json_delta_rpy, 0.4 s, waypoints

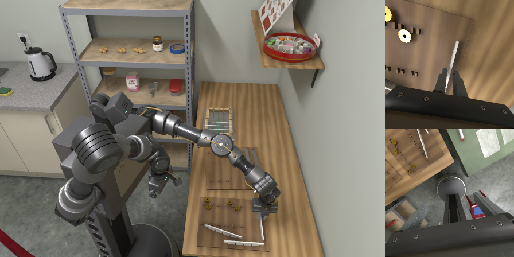R 289 -41 331, 0 0 -100, 0 -100 0, 110. L 681 188 48, 0 0 -100, 95 30 0, 15. Base. Camera 660 -622 1268, -29 70 -66, 93 37 -1

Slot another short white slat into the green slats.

{"left": {"position": {"x": 0.5, "y": 0.0, "z": -16.2}, "rotation": {"roll": 0.0, "pitch": -0.1, "yaw": 0.0}}, "base": {"forward": -0.1, "left": 0.0, "turn_left": 0.0}}
